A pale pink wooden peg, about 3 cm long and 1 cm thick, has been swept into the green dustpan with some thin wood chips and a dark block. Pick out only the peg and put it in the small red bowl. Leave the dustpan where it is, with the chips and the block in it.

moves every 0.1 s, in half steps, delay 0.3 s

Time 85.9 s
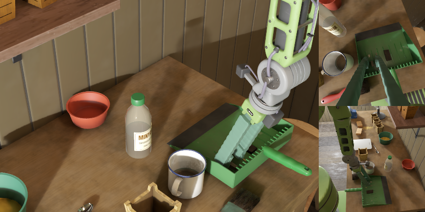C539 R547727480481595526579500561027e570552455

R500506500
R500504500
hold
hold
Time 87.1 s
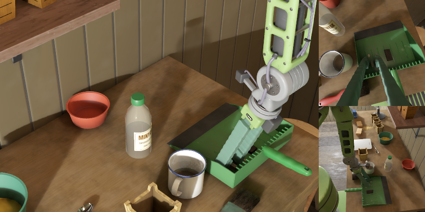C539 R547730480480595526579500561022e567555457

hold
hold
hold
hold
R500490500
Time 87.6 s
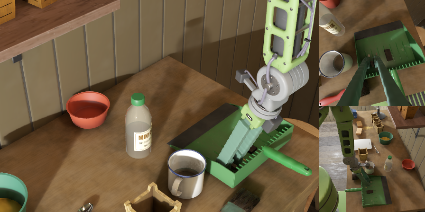C539 R547730480480595526579500561014e567555457

R498480503503498500500
R489466514504498501500
R476454524508496503500
R458450541512492504500
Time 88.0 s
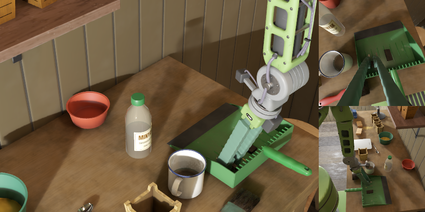C539 R547728480480595526579500561009e569553456

R441452555515490507500
R431458565516488505500
R428464568516488505500
R428468568516486505500
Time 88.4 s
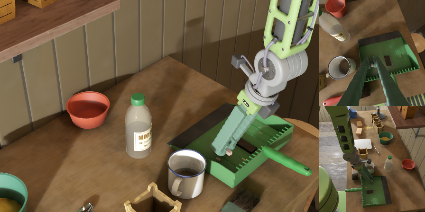C539 R542719486477593530577498564009e574548454

R427470570515484504500
R424472570512484504500
R424474567509482502500
R420476562506480502500
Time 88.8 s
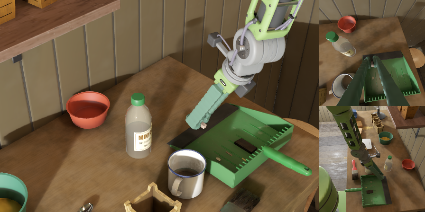C539 R526711500471588538570493571009e576547455

R416478558504478501500
R411484552502476501500
R404490544499476502500
R400496533496474502500
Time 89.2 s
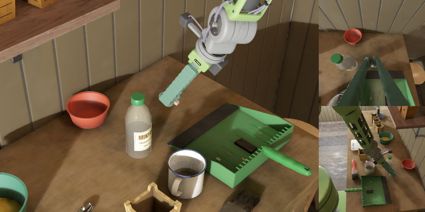C539 R509706515465585539560489579009e576549460

R394500521493470502500
R392502511493468502500
R395508501493466505500
R407512495494468508500
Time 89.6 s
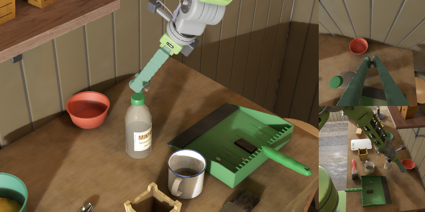C539 R487705526457586529541490591009e569559469

R424514493493472509500
R441516491494476508500
R453518491495480506500
R466522491496486505500
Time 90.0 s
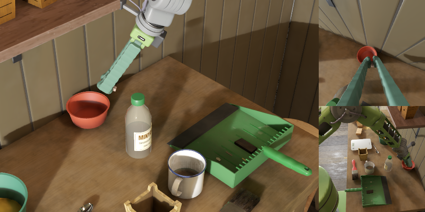C539 R466708526451586513519496598009e563571475

R478524493498490506500
R488520496
R496512499499498502500
R500506500
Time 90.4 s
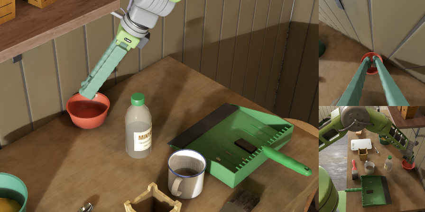C539 R457712525447585503505499600009e559579478

hold
hold
hold
R498506499
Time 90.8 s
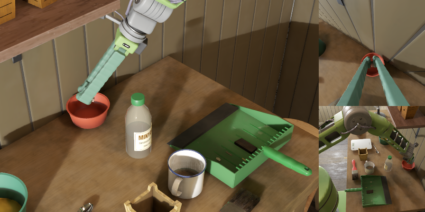C539 R456715524446584502504500600009e559581479

R498516499
R498528499
R498536499
R498538499
R498534499
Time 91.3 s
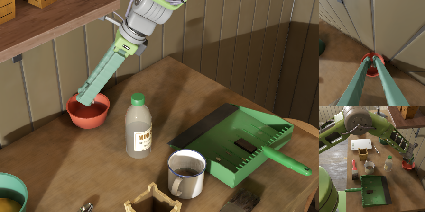C539 R456716524446584502504500600009e558582479

R500528500
R499520502
R500514500
R500508500
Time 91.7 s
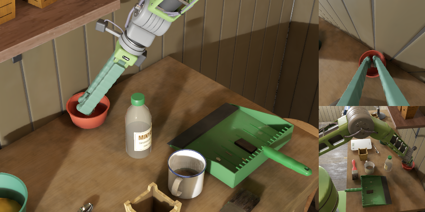C539 R456725524446584502504500600009e556588481

R500504500
hold
hold
hold
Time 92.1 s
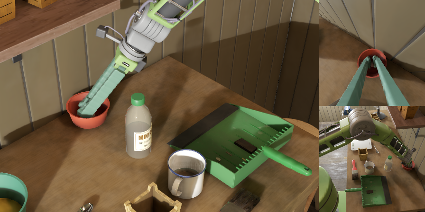C539 R456727524446584502504500600009e555590481

R500498500500500500510
hold
R500500500
hold
hold
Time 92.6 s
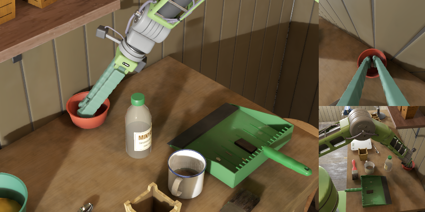C539 R456727524446584502504500600009e555590481

hold
R500496500
R500490500
R503480500
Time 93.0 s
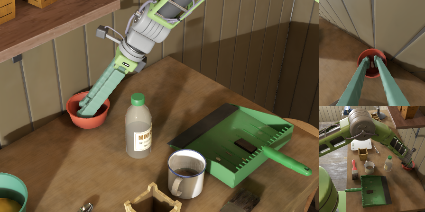C539 R456728524446584502504500600019e555590481

R506468499
R516456500
R527444498
R542440498
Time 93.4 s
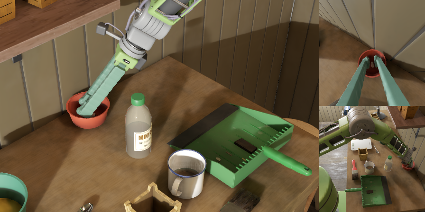C539 R456724524446584502504500600019e556588481

R560442499
R571448497
R579456496
R575468495
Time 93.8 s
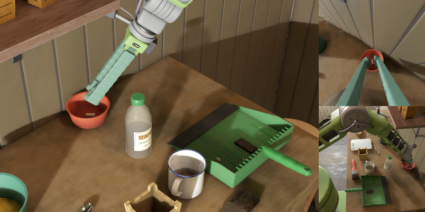C539 R463712524445584503504500600019e561577479

R564480497
R547488496
R530494498
R517498498
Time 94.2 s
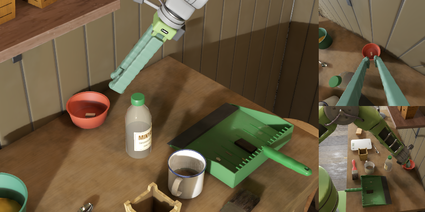C539 R480703523445583503504499600019e572563477

hold
hold
R500500500
hold
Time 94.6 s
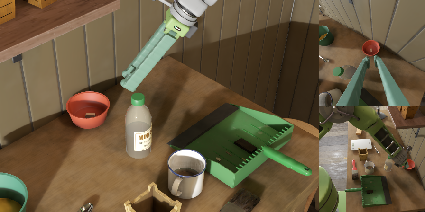C539 R486701523445584502504500600019e576559477

hold
hold
hold
hold
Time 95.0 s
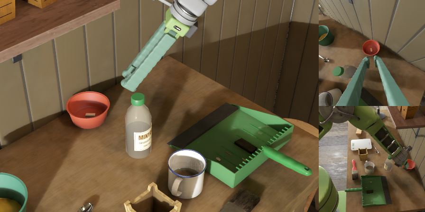C539 R486701523446584502504500600019e576559477

hold
hold
hold
hold
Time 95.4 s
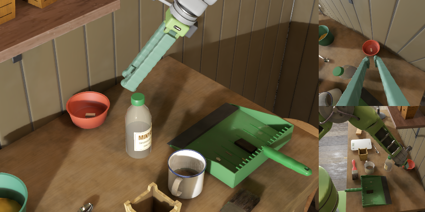C539 R486701523446584502504500600019e576559477

hold
hold
hold
hold
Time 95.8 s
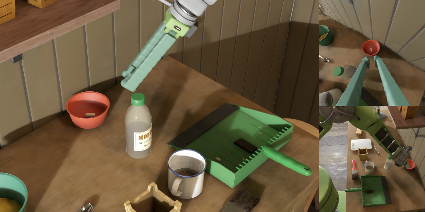C539 R486701523446584502504500600019e576559477

done
